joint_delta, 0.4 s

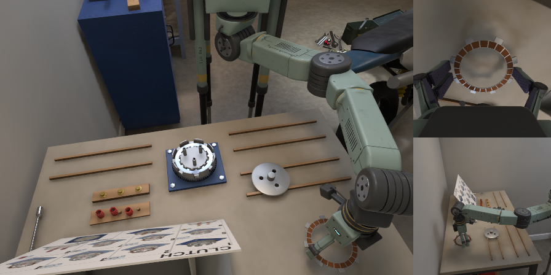R joints -47 99 89 53 83 96 143, 854 226 46, 0 0 -100, 50 -87 0, 116. Torso joints 618. Base. Camera 1059 -28 661, -63 -7 -77, -7 100 -4

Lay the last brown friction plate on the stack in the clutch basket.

R461552457631451543381496 B500500500
